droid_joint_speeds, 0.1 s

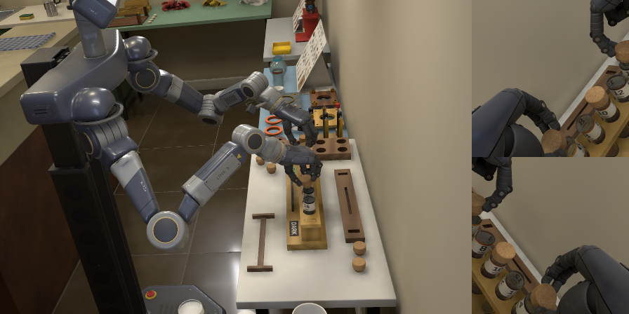R joints 41 53 -62 98 40 -68 14, 584 -127 169, 21 9 -97, 90 39 22, 25, tips 15 25 124, 24 67 125, 6 65 125, -10 42 56, -22 42 51. L joints 27 50 -56 95 32 -71 17, 586 60 171, 20 -10 -97, -89 41 -22, 24, tips 15 -26 124, 24 -62 125, 6 -67 125, -10 -42 56, -22 -41 51. Torso joints 592. Base. Camera 553 -1297 929, -11 86 -50, 99 7 -11

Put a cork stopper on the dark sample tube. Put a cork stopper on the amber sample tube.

[0.11, -0.10, 0.04, -0.05, 0.15, 0.14, -0.13, 0.89, 0.000, 0.000, 0.000, 0.000, 0.000, 0.000, 0.000, 0.000, 0.000, 0.000, 0.000, 0.000, 0.000, 0.000, 0.000, 0.05, -0.10, 0.04, -0.05, 0.14, 0.20, -0.13, 0.90, 0.000, 0.000, 0.000, 0.000, 0.000, 0.000, 0.000, 0.000, 0.000, 0.000, 0.000, 0.000, 0.000, 0.000, 0.000, 0.000, 0.000, 0.000, 0.00]
